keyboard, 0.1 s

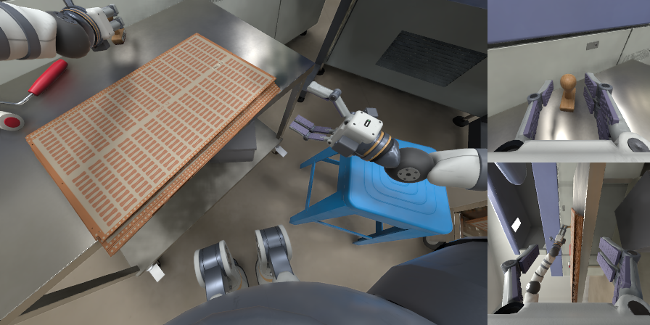R 137 294 261, -79 0 62, 0 100 0, 100. L -389 259 546, -24 31 92, 97 0 25, 55. Camera 909, 0 92 39, 100 0 0

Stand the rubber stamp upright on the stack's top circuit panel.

L> a1 f1 w6
